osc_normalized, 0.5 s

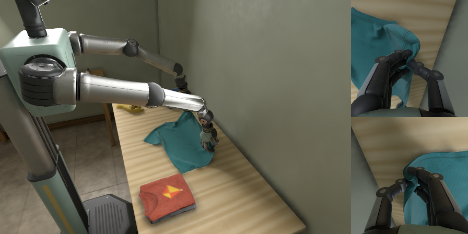R 744 -171 100, 24 1 -97, -97 1 -24, 1, tips 0 -5 143, 23 3 144, 0 13 148, -23 4 144. L 747 171 155, 25 -1 -97, 97 -1 25, 1, tips 0 6 143, 23 -5 145, 0 -13 147, -23 -5 144. Base. Camera 258 -895 897, 29 77 -57, 94 -35 0

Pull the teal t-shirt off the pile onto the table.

[0.056, 0.013, -0.032, -0.006, -0.014, 0.007, 0.99, 0.000, 0.000, 0.000, 0.000, 0.000, 0.000, 0.000, 0.000, 0.000, 0.000, 0.000, 0.000, 0.042, -0.003, -0.040, 0.009, -0.016, -0.001, 1.00, 0.000, 0.000, 0.000, 0.000, 0.000, 0.000, 0.000, 0.000, 0.000, 0.000, 0.000, 0.000, 0.000, 0.000, 0.000]
